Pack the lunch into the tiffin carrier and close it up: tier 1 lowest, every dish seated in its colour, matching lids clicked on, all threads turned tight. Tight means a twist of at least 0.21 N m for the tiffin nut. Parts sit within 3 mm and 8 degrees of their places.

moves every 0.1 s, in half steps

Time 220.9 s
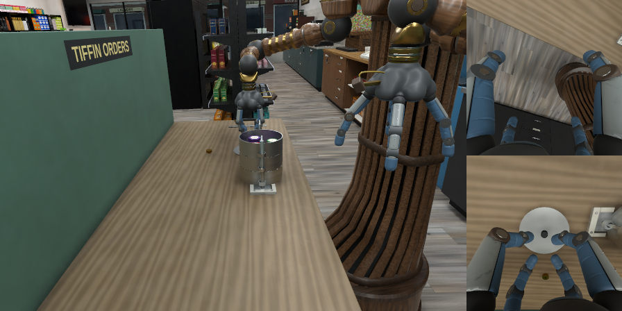C522 R513608591500600500428500431054t500460679i533500679m500533679r467500679e529530694 L586565417500600500409500541196t500610679i610500679m500390679r390500679e685524405

Rt500501500i496500499m500496499r504500499
Rt500503498i489500496m500489496r511500496
Rt500504500i499500500m500499500r501500500
Rt500504501
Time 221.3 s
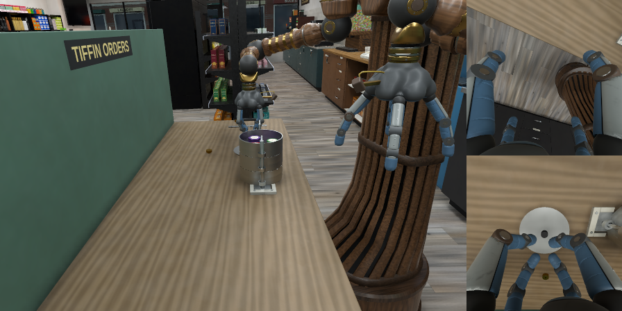C522 R513608592500600500428500431042t500465678i526500677m500526677r474500677e529530694 L586565417500600500409500541196t500610679i610500679m500390679r390500679e685524405

Rt500502501
Rt500501499i498500499m500498499r502500499
R501514502t500501500i501500501m500501501r499500501
R501534502t500503499i497500499m500496499r504500499
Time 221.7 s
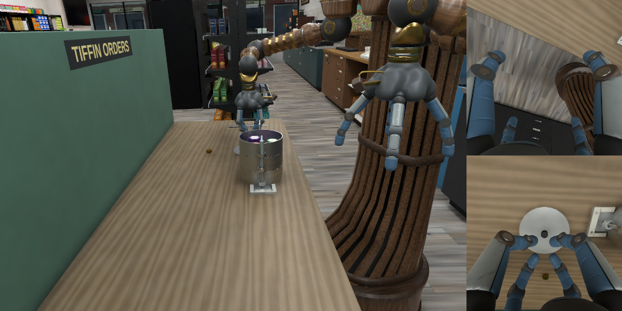C522 R513609591500600500428500431040t500469678i528500678m500528678r472500678e529530694 L586565417500600500409500541196t500610679i610500679m500390679r390500679e685524405

R501554502t500508497i490500495m500489495r511500495
R501566502t500501500i502500500m500502500r498500500e505530493
R501560502i504500502m500505502r495500502
R503546501
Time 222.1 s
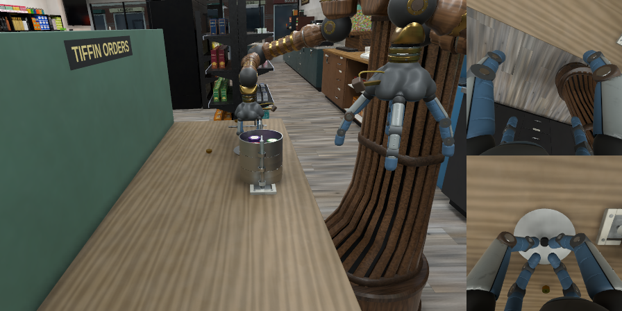C522 R513622591500600500428500431036t500472678i527500677m500527677r473500677e530537693 L586565417500600500409500541196t500610679i610500679m500390679r390500679e685524405

R503534501
R501524502
R501512502
hold
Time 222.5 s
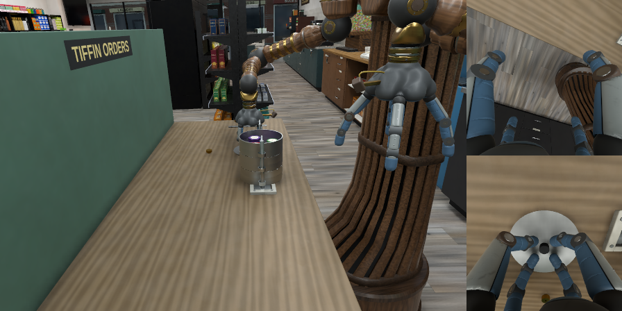C522 R513628591500600500428500431040t500470678i529500679m500530679r470500679e531540692 L586565417500600500409500541196t500610679i610500679m500390679r390500679e685524405

hold
Ri499500500m500499500r501500500
Rt500504501i495500500m500495500r505500500
hold
Rt500505500i495500500m500495500r505500500
Rt500506500i495500500m500494500r506500500
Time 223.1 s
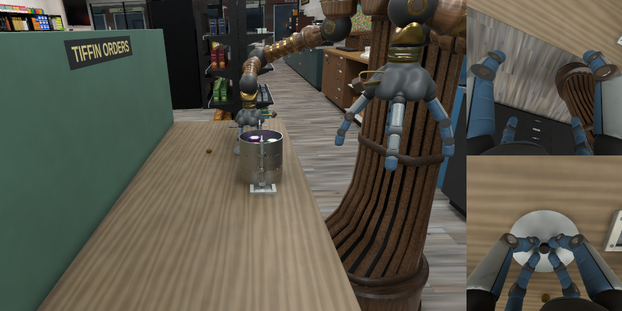C522 R513628591500600500428500431031t500475679i525500679m500525679r475500679e531540692 L586565417500600500409500541196t500610679i610500679m500390679r390500679e685524405

Rt500506500i495500500m500495500r506500500
Rt500505500i495500500m500494500r506500500
Rt500506500i495500500m500494500r506500500
Rt500504500i495500500m500494500r506500500
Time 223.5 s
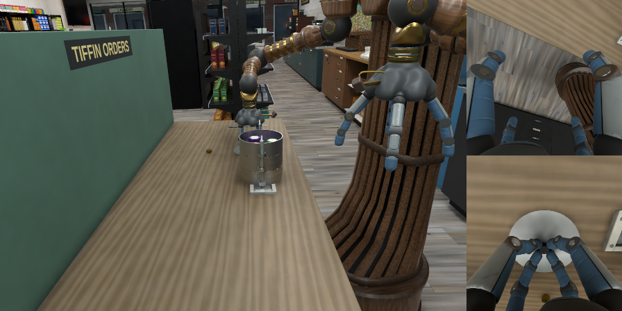C522 R513628591500600500428500431020t500480679i520500679m500520679r480500679e531540692 L586565417500600500409500541196t500610679i610500679m500390679r390500679e685524405

Rt500502498i497500498m500497498r503500498
Rt500507495i489500493m500488493r512500493
Rt500513492i481500488m500481488r519500488
Rt500516491i478500487m500478486r522500486
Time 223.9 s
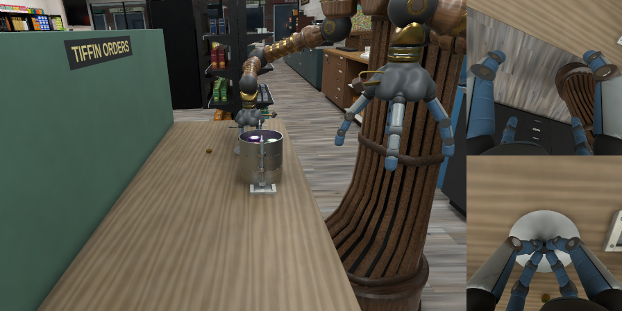C522 R513628591500600500428500431017t500482679i519500679m500518679r482500679e531540692 L586565417500600500409500541196t500610679i610500679m500390679r390500679e685524405

hold
Rt500514492
hold
hold
R501480502
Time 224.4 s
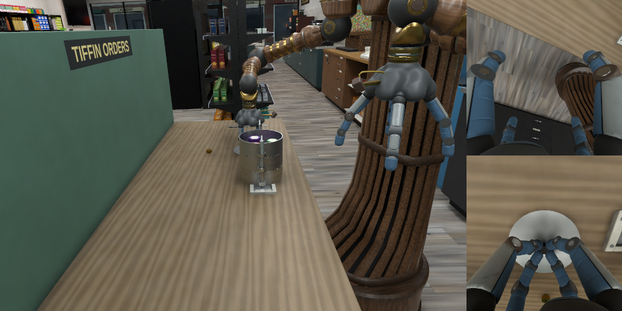C522 R513628591500600500428500431016t500482678i518500678m500517678r483500678e531540692 L586565417500600500409500541196t500610679i610500679m500390679r390500679e685524405

R502458499
R503432494
R504412486e476456490
R503394480e468444483
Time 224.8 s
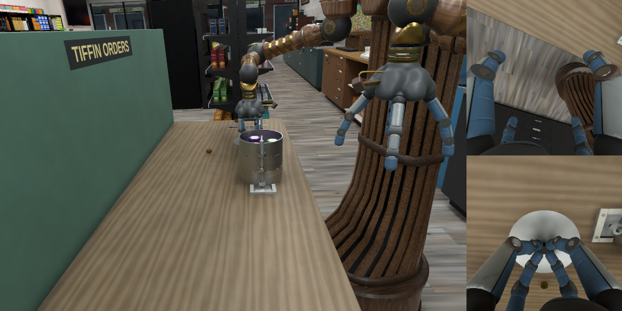C522 R513617590500600500428500431016t500482678i518500678m500517678r483500678e529534692 L586565417500600500409500541196t500610679i610500679m500390679r390500679e685524405

R504384478e467440481
R506382477e468442474
R505388475e469446471
R505400470e468448465
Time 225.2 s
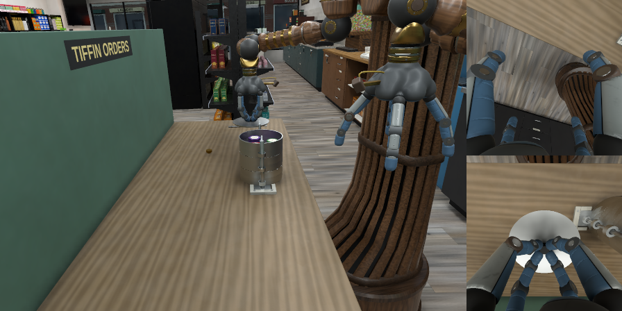C522 R514589584499600500428500431016t500482678i518500678m500517678r483500678e522521688 L586565417500600500409500541196t500610679i610500679m500390679r390500679e685524405

R503414464e467454459
R507434453e464464445
R508450439e460470433
R508466426
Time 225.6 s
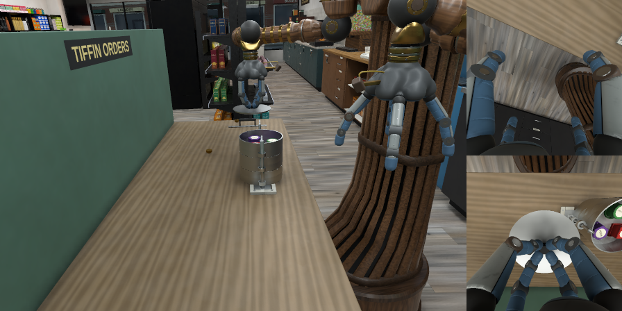C522 R515575575500600500428500431016t500482678i518500678m500517678r483500678e514512677 L586565417500600500409500541196t500610679i610500679m500390679r390500679e685524405

R509478411
R512486396
R514490386e460490379
R514490386e468488377
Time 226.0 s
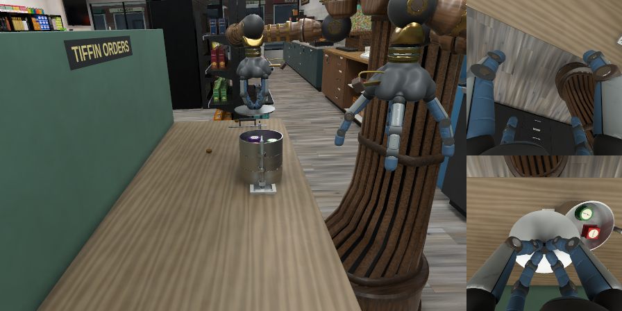C522 R517570550500600501428501431016t500482678i518500678m500517678r483500678e504510653 L585565417500600500409500541196t500610679i610500679m500390679r390500679e685523405

R514492390e477490381
R512502405e486500401
R510512422498500501500e492508418
R507518442e496510438
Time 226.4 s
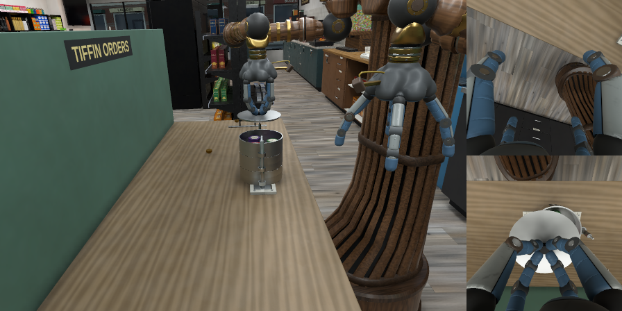C522 R519571528500600501428501431016t500482678i518500678m500517678r483500678e501509630 L586565417500600500409500541196t500610679i610500679m500390679r390500679e685523405

R504518457e499510455
R502510478e499506478
R502502495
hold
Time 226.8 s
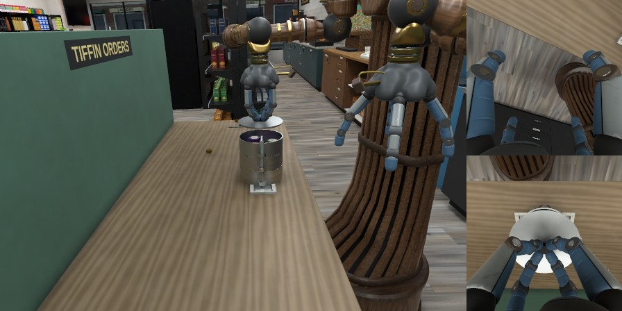C522 R519574522500600501428501431016t500482678i518500678m500517678r483500678e501510624 L586565417500600500409500541196t500610679i610500679m500390679r390500679e685524405

hold
hold
hold
R502524504
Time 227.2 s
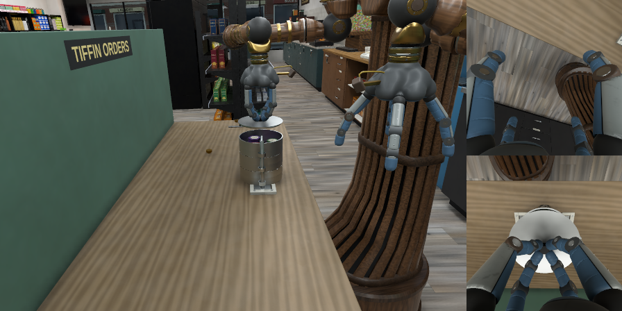C522 R519574522500600500428500431016t500482678i518500678m500517678r483500678e501510624 L586565417500600500409500541196t500610679i610500679m500390679r390500679e685524405

R502548504
R502554504499500498500
R502546504
R502534504e502516499
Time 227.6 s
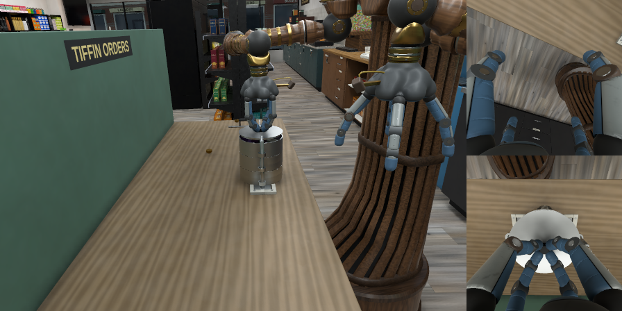C522 R519583522501600500428501431016t500482678i518500678m500517678r483500678e501517625 L586565417500600500409500541196t500610679i610500679m500390679r390500679e685524405

R503522501
R501510502
hold
R502500504
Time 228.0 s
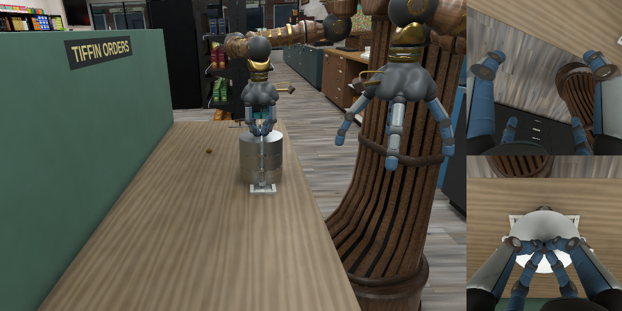C522 R520588522501600500428501431015t500482678i518500678m500517678r483500678e501518625 L586565417500600500409500541196t500610679i610500679m500390679r390500679e685524405

hold
Rt500511494i484500491m500484491r516499491
R502498504t500504498i494500497m500495497r505500497
R502496504t500499500i501500500m500501500r499500500
R501496502t500499500i501500500m500501500r499500500
Rt500498500i502500500m500501500r499500500
Rt500498499i502500499m500502499r498500499
Rt500494499i505500499m500506499r494500499
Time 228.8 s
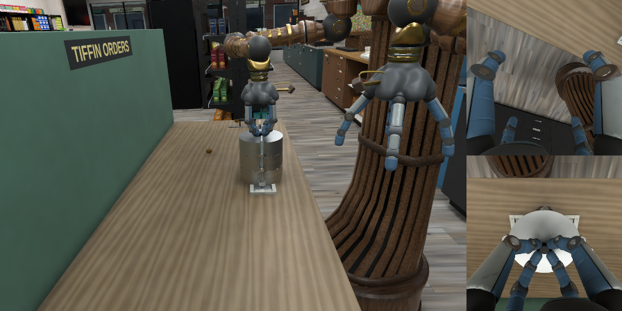C522 R519587522501600500428501431022t500479678i521500678m500520678r480500678e501518625 L586565417500600500409500541196t500610679i610500679m500390679r390500679e685524405

Rt500494500i506500500m500507500r493500500
hold
hold
hold
hold
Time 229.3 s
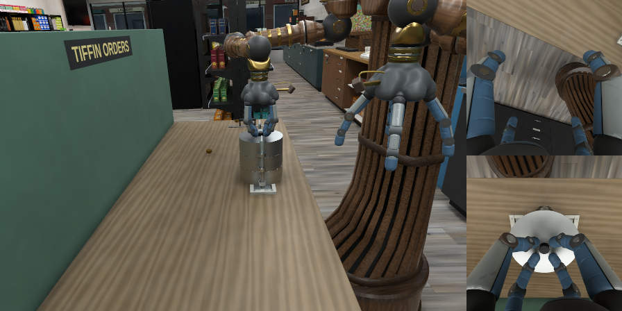C522 R520587522501600500428501431034t500474679i527500679m500527679r474500679e501518625 L586565417500600500409500541196t500610679i610500679m500390679r390500679e685524405

R502480504
R501458506
R500442513500504500500
R502438524500506500500e498466517
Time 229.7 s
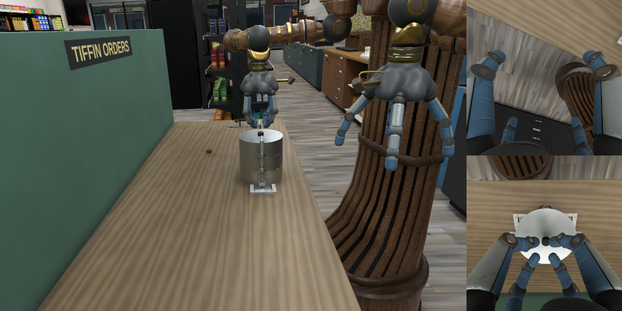C522 R519578524500600500426500432034t500473679i527500679m500527679r474500679e501514626 L586565417500600500409500541196t500610679i610500679m500390679r390500679e685524405

R500446543500510500500e499464532
R499458557500516500500e501478549
R499480573502520499500e505496561
R497496583502522499500e509502577
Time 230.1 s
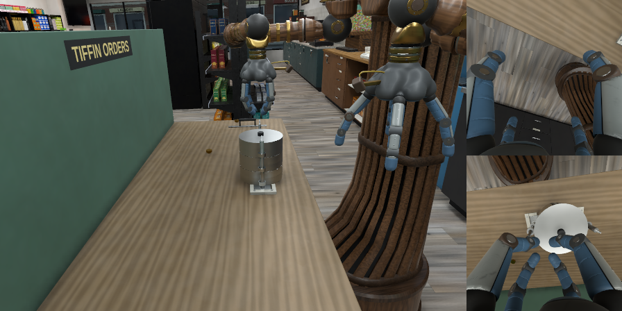C522 R519571537500600500418500442034t500473679i527500679m500527679r474500679e501509637 L586565417500600500409500541196t500610679i610500679m500390679r390500679e685524405

R498512601500526500500e518512597
R498518615500530500500e527516610
R497520622502532499500e536520617
R497522622502532499500e545520621
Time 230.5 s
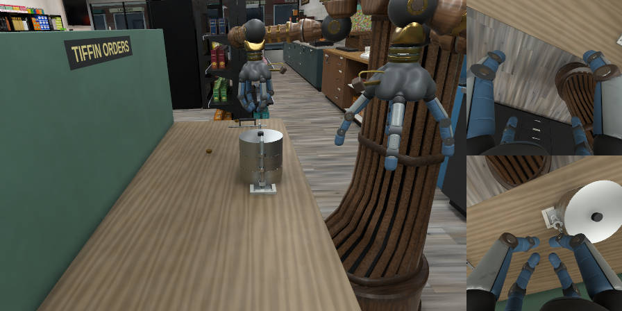C522 R518575562500600500407500462034t500473679i527500679m500527679r474500679e507512662 L586565417500600500409500541196t500610679i610500679m500390679r390500679e685524405

R497524622502532499500e555518623
R495522623502532499500e564514620
R495522623502532499500e573512615
R497522622502532499500
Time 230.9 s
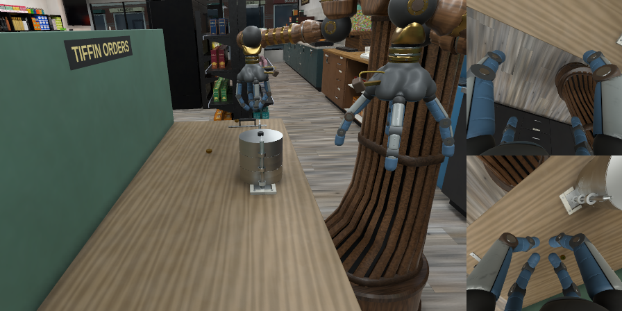C522 R517580588500600499401500486034t500473679i527500679m500527679r474500679e522516689 L586565417500600500409500541196t500610679i610500679m500390679r390500679e685524405

R497522622500532500500
R495522623500532500500
R495522623503532501500e603506590
R497522622503534501500e606500579
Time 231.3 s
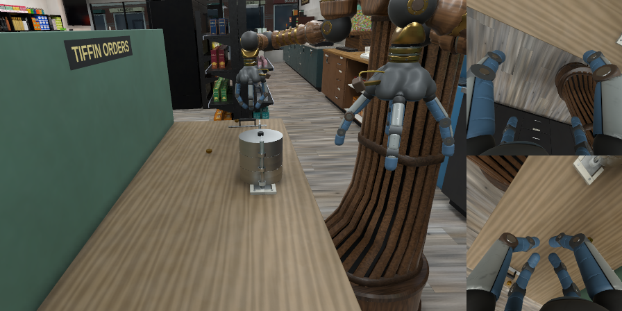C522 R516585615500600499401500511034t500473679i527500679m500527679r474500679e545520712 L586565417500600500409500541196t500610679i610500679m500390679r390500679e685524405

R497522622502534499500e611504572
R497522622502532499500e614508564
R496522620503532501500e611506554
R495522621501532502500e606502541
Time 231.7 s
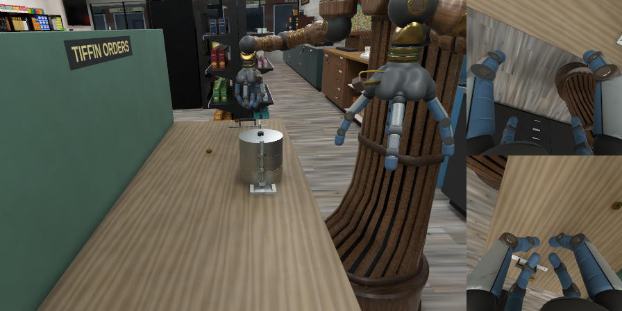C522 R515590642500600499407500536034t500473679i527500679m500527679r474500679e571521727 L586565417500600500409500541196t500610679i610500679m500390679r390500679e685524405

R495522621502532499500
R497522622502532499500
R496522620501532502500
R496522620501532502500e583502515
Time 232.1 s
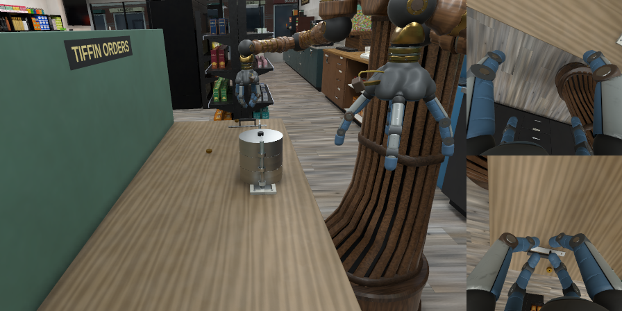C522 R514596668500600499418501557034t500473679i527500679m500527679r474500679e594523733 L586565417500600500409500541196t500610679i610500679m500390679r390500679e685524405

R498520610503530501500e565494511
R497518597503526501500
R499514575503520501500
R500508555503514501500
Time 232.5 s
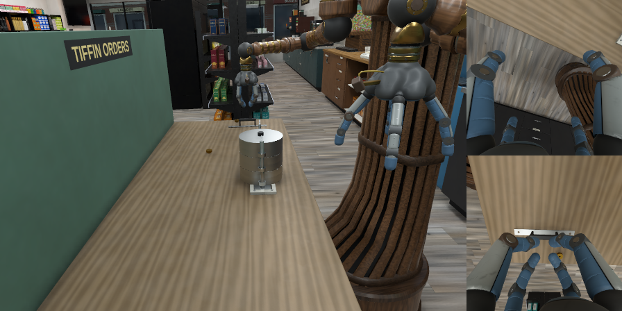C522 R513600688500600499430500571034t500473679i527500679m500527679r474500679e606524734 L586565417500600500409500541196t500610679i610500679m500390679r390500679e684524405

R499504528501508502500
hold
R502498499502500499500
hold
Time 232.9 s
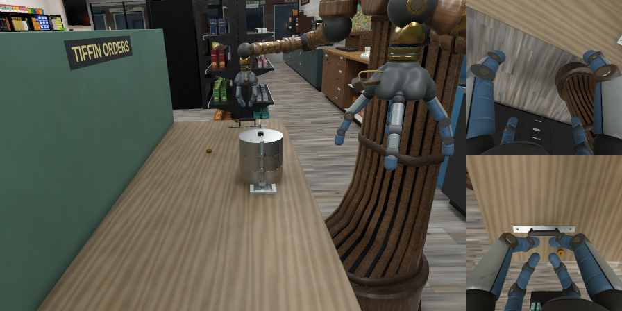C522 R513600690500600500431500573034t500473679i527500679m500527679r474500679e607524734 L586565417500600500409500541196t500610679i610500679m500390679r390500679e684524405

hold
hold
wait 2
R501500497
hold
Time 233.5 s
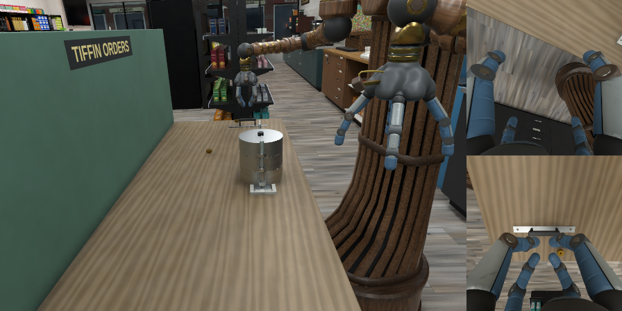C522 R513600690500600500431500573034t500473679i527500679m500527679r474500679e607524734 L586565417500600500409500541196t500610679i610500679m500390679r390500679e684524405

hold
hold
R504520500t500494500i506500500m500506500r494500500
R504546498t500493500i507500500r493500500
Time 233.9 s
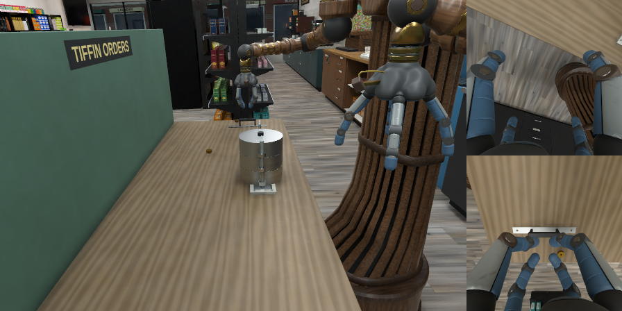C522 R513603689500600500431500573039t500470679i529500678m500529679r471500679e607525734 L586565417500600500409500541196t500610679i610500679m500390679r390500679e684524405

R502566499m500506500e502532495
R501574502e501534493
R503564501e501530493
R502548499
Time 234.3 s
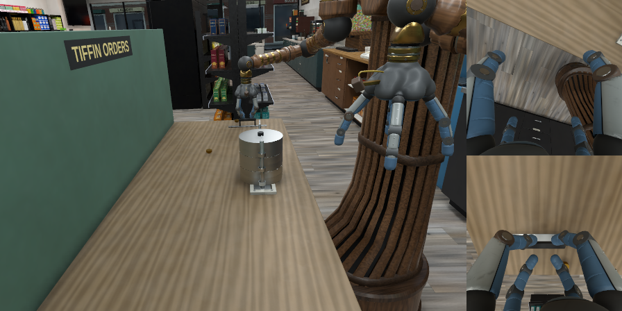C522 R513618690500600500431500573047t500467679i533500679m500533679r467500679e607532732 L585565417500600500409500541196t500610679i610500679m500390679r390500679e684524405

R502534499
R503522501
R503510501
hold
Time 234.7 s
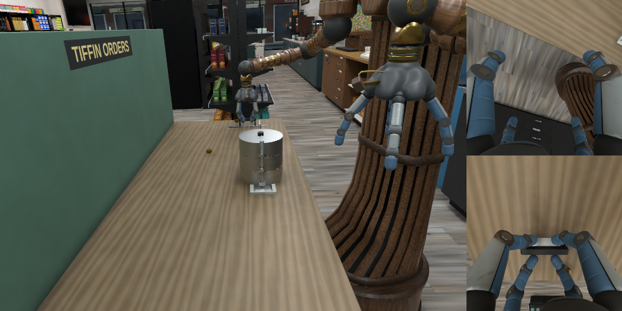C522 R513622690500600500431500573048t500467679i534500679m500533679r467500679e607536731 L586565417500600500409500541196t500610679i610500679m500390679r390500679e684524405

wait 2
Rt500505500i496500500m500495500r505500500
hold
Ri495500500m500495500r505500500
Rt500505500i495500500m500495500r505500500
